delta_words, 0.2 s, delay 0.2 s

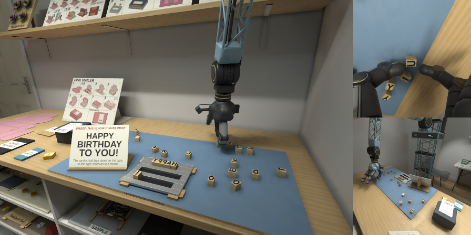R 168 329 689, 0 99 14, 3 -14 99, 26, tips 0 -26 158, 30 124 157, 0 23 160, -30 124 157. Camera 374, -1 31 95, 100 3 0

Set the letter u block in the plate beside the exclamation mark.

R down 15 tipaway 0 close 10t500505500i500500500m500495500r500500500
